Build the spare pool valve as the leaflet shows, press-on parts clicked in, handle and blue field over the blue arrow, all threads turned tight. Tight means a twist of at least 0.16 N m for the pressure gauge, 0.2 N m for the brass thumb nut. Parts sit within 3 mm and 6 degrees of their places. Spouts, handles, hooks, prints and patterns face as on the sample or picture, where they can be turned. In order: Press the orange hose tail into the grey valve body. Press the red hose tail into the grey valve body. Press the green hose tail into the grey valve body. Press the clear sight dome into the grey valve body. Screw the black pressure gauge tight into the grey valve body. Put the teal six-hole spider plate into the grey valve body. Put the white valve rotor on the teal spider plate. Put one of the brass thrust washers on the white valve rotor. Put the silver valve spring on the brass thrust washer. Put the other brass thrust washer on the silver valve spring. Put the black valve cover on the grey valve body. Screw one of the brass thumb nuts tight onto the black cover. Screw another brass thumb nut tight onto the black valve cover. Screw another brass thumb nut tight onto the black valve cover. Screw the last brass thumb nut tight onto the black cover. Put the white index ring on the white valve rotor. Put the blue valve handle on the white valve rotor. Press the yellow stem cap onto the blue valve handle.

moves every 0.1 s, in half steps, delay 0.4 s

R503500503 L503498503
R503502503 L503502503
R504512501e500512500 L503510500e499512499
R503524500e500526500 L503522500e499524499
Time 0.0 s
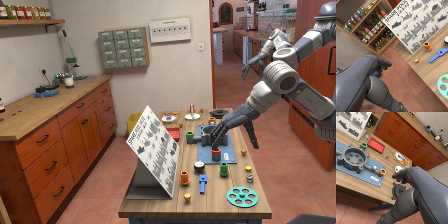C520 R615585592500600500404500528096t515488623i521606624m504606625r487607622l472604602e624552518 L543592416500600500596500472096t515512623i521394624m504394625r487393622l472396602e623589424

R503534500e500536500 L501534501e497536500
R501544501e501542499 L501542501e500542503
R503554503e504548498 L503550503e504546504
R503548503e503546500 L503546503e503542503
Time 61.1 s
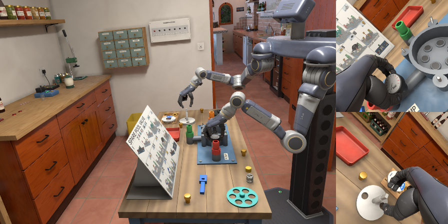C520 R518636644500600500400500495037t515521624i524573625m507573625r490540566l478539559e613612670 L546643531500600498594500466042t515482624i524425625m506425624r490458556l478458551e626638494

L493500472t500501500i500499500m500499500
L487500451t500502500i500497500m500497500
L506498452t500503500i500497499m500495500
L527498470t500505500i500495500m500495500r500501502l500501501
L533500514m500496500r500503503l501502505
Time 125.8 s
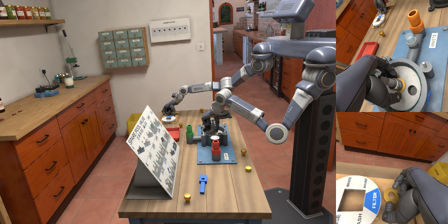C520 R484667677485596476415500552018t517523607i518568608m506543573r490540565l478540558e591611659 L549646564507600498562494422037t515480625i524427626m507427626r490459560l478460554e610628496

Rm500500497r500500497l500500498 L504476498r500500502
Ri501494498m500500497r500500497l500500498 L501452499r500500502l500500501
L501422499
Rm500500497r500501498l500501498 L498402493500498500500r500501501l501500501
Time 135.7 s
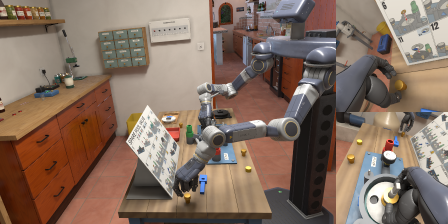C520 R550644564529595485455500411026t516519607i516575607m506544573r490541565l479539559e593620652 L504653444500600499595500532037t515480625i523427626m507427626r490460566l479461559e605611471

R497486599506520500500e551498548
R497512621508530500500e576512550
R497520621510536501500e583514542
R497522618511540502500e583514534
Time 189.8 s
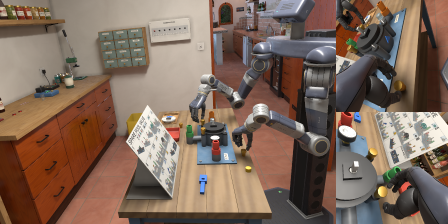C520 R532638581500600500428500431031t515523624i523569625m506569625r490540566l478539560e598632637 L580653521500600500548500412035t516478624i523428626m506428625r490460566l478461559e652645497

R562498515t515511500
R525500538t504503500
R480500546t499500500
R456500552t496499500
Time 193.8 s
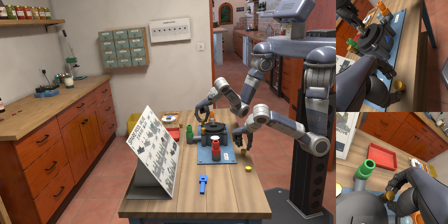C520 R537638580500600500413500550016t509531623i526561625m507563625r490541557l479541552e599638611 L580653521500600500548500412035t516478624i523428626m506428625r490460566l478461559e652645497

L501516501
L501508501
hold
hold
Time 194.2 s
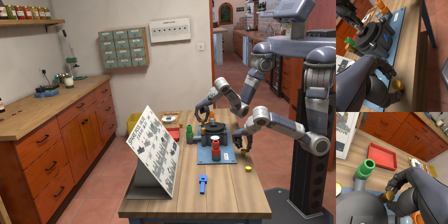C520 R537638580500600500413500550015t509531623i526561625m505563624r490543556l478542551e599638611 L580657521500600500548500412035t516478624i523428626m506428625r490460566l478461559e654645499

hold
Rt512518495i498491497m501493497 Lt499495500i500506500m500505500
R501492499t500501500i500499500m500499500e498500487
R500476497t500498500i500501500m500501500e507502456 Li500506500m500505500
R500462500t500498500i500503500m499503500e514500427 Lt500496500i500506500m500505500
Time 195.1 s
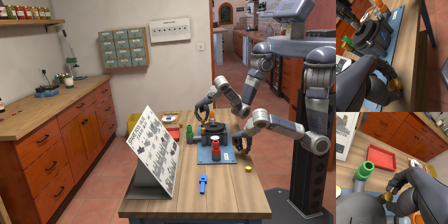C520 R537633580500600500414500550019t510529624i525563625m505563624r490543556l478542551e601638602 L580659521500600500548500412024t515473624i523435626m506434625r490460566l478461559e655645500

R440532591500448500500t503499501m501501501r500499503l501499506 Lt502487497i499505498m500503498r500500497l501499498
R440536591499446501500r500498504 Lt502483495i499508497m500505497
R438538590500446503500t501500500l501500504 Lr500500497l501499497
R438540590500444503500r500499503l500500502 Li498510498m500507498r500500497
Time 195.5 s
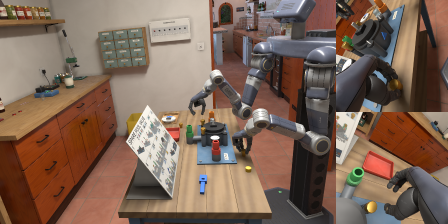C520 R528631592500600501404500527034t513522624i524571625m505571625r490541560l478540554e600638603 L580659521500600500548500412021t514474625i524438626m506437626r490460566l478461559e655645500

R444546584499448501500r500500502 Li498510498l500500498
R452556572499452501500t501500500 Lr500500497l500500498
R467558551501466501500r500501501
R483550528501482501500r500501501 Lt502485496r500499497l500499498
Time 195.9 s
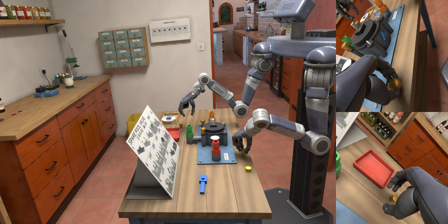C520 R514639612500600500401500485035t514522624i524571625m506572626r490539564l479539559e598637612 L580659521500600500548500412019t515471624i524437626m506437625r490460562l479460556e655645500

R495534509
Lr500499498l500499498
hold
Lr500499498l500499498
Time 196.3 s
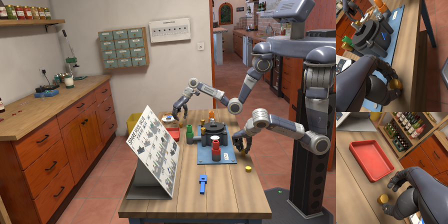C520 R506651624500600500408500461035t515522624i524571625m506572626r490540566l478539559e594635618 L580659521500600500548500412019t515472624i524438626m507438625r490460559l479460554e655645500

hold
hold
Lr499498499
R503498497
hold
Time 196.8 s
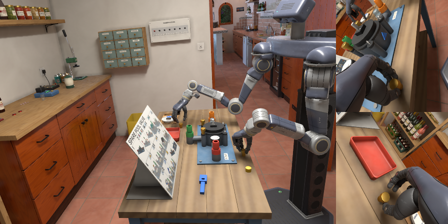C520 R506653624499600500408500460035t515522624i524571625m506572626r490540566l478539559e595635618 L580659521500600500548500412019t515472624i524438626m507438625r490458556l478458551e655645500

R501500499
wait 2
L501476499
L501446499
L501416499500506500500
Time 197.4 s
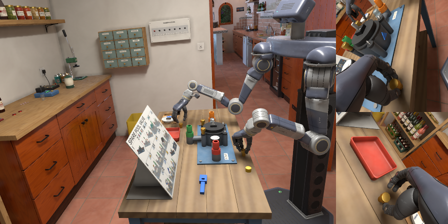C520 R506653623499600500408500460035t515522624i524571625m506572626r490540566l478539559e595635618 L580659521500600500548500412019t515472624i524438626m507438625r489457556l478458551e655645500

L502394504500514500500
L497384519500520500500e397452408
L491392540500524500500e388428403
L484426575500526500500e395418420
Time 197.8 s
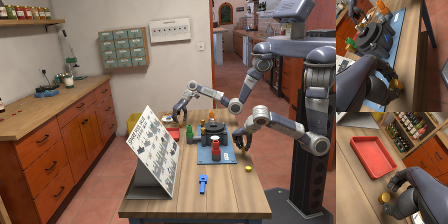C520 R506653623499600500408500460035t515522624i524571625m506572626r490540566l478539559e595635618 L580651521500600500547500412019t515472624i524438626m507438625r489457556l478458551e648643492

L477460603501524499500e405430466
L474484616501524499500e412450515
L471496622501524501500e418462544
L470502623501524501500e424466558
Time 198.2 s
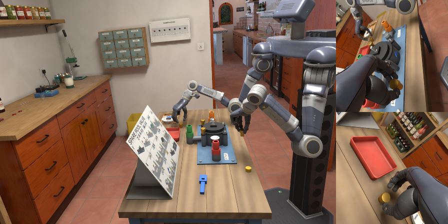C520 R506653623499600501408500460035t515522624i524571625m506572626r490540566l478539559e595636618 L578627527500600499533499406019t515472624i524438626m507438625r489457556l478458551e625629473

L470504621501524501500e432464568
L472514615501522501500e446472572
L476526602501520501500e464488573
L487538563501512501500
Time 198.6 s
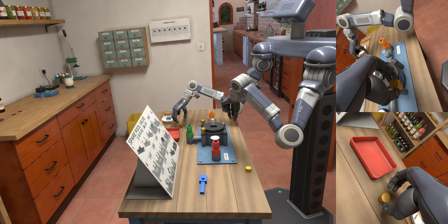C520 R506653623499600500408500460035t515522624i524571625m506572626r490540566l478539559e595636618 L572624553500600499515499401019t515472624i524438626m507438625r489457556l478458551e606619480

L495546520503504503500
R503496497 L500534500
Lt502489497i499507497m499504498
Lt502488497i499508497m499505498
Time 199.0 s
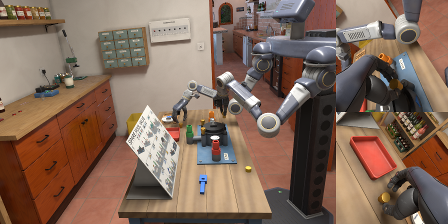C520 R506653624499600500408500460035t515522624i524571625m506572626r490540566l478539559e595636618 L566627576501600499499499400019t515472624i524438626m507438625r489457556l478458551e597615495

L501500499500500500500
hold
L504500496501500499500
L507502495503500497500
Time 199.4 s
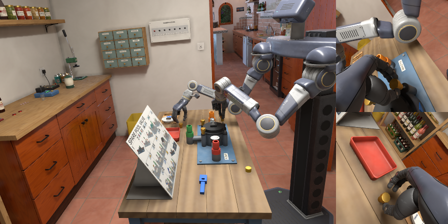C520 R506653623499600500408500460035t515522624i524571625m506572626r490540566l478539559e595636618 L565633577500600500498500400019t515472624i524438626m506438625r489457556l478458551e599617494

L505504497
L503504500
L503510500
L503514500
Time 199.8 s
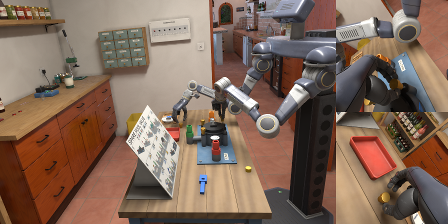C520 R506653624499600500408500460035t515522624i524571625m506572626r490540566l478539559e595636618 L565633577501600500498500400019t515472624i524438626m506438625r489457556l478458551e600618494

L503516497
L503514497
hold
L503502497
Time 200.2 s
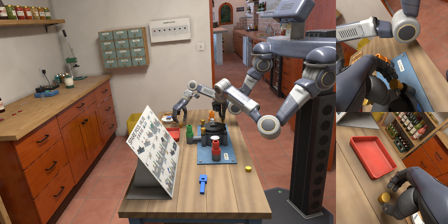C520 R506653624499600500408500460035t515522624i524571625m506572626r490540566l478539559e595636618 L566635577502600501498501400019t515472624i524438626m506438625r489457556l478458551e601619494

Lt502486496i498509497
Lt502485496i498510497m500506498
Lt501488497i498507498m500504498
L501500499t500496499i500502499m500502499
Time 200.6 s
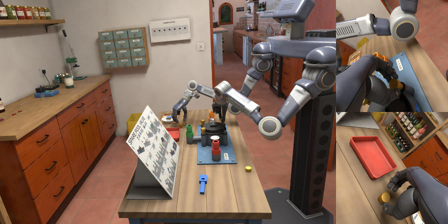C520 R506653624499600500408500460035t515522624i524571625m506572626r490540566l478539559e595636618 L566637577501600501498501400018t515472624i524438626m506438625r489457556l478458551e601620494

L499496499499500501500t500501500i500499500m500499500
L480496498497500503500t500502500i500498500m500498500
L464498495t500503500i500497500m500497500
L468500482t500505500i500498499m500495500
L487498470t500503500i500494499m500494500r500502504l501502503
L521498473i499495500l500501503
L553498489r500502507l500501504
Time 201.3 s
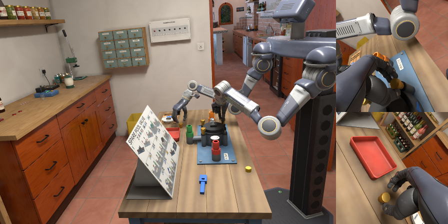C520 R506653624499600500408500460035t515522624i524571625m506572626r490540566l478539559e595636618 L563637577500600500498500400023t515473624i525434626m506436625r489457556l478458551e599618495

L572500497r500500504l500501502
L574500502i502510499r500500502l501502504
L544502526i500510498r500500502e496500510
L504502552i500503499m501509498l501501503
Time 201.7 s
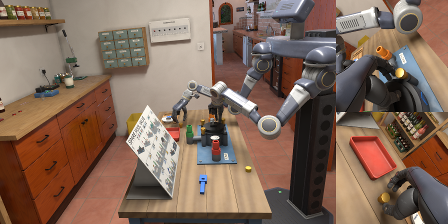C520 R505653624499600500408500460035t515522624i524571625m506572626r490540566l478539559e595636618 L561637572499600501500501400034t515477624i522424626m506430625r490459559l478459554e602620492

R499500499 L476500545m501503500r500500502
L461500519i500499501m501500500r500500502l500500502
L456498504
L454500494501500501500t491496499m500499500
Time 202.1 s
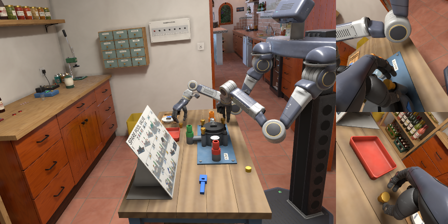C520 R506653623499600500408499460035t515522624i524571625m506572626r490540566l478539559e595636618 L572637577500600500498500400032t515477624i523431625m506429625r490459563l478461558e602621494

L460500467t488490499r500501501
L480502444t493490499
L517500454t499498500
L553496480t501501500
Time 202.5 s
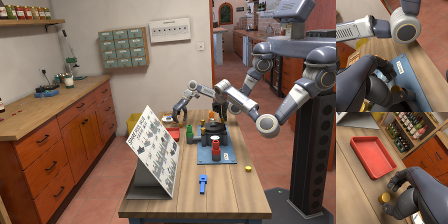C520 R506653623499600500408499460035t515522624i524571625m506572626r490540566l478539559e595636618 L564637580501600499498499400041t523486625i524430626m507430625r490459565l478461560e598617497

L570498493t502502500
L572500500i502510498
L544502526i500510498m501507499e498500511
L503500554i500502499m500508498e472478531
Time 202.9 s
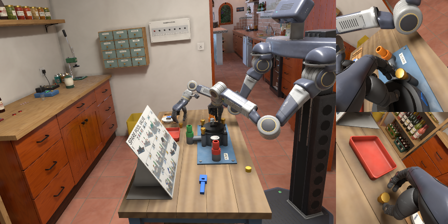C520 R505653624499600500408500460035t515522624i524571625m506572626r490540566l478539559e595636618 L561637572500600501499501400032t513475624i522425626m506430625r490460566l478461560e602620492

L473500545i500499501m500502500
L461500519
L458500502t498499500m500499500
L453500493t491496500
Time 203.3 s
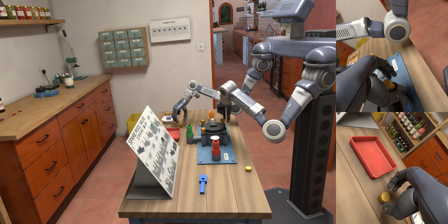C520 R506652623499600500408499460035t515522624i524571625m506572626r490540566l478539559e595636618 L572637577500600500498500400031t514476624i524431625m506429625r490460566l478461560e602621494

L457500467t488491500
L480500444t492490499
L517500454t499498500
L553498480t501501500
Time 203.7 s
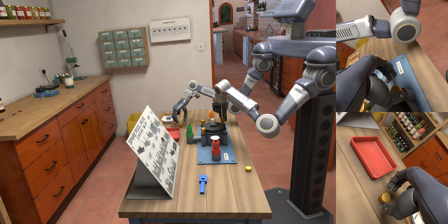C520 R506653623499600500408499460035t515522624i524571625m506572626r490540566l478539559e595635617 L564637580501600499498499400041t523486625i524429626m506430625r490460566l478461560e598617497

L570498493t503502500i501502499
L572500500i501511498
L541502526i500510498m501507499
L502500552i500502500m501508499
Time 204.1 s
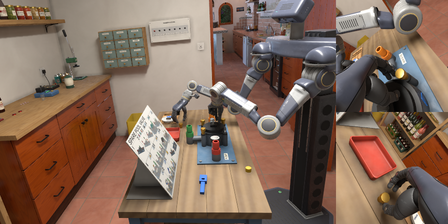C520 R505653624499600500408500460035t515522624i524571625m506572626r490540566l478539559e595635618 L561637572500600501499501400033t513475624i522424626m506430625r490460566l478461560e602620492

L474500547i500499501m500502500e466472529
L461502519
L458500502i500499500m500499500
L454500494t490495499
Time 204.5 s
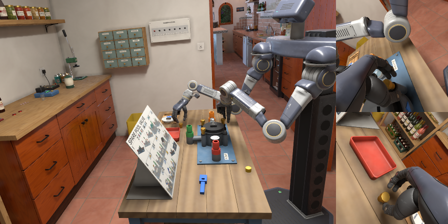C520 R506653623499600500408499460035t515522624i524571625m506572626r490540566l478539559e595635618 L572637577500600500498500400031t515477624i523432625m506429625r490460566l478461560e603621495

L460500467t488490499
L480500444t492490498
L517500454t499498500
L551498479t502501500
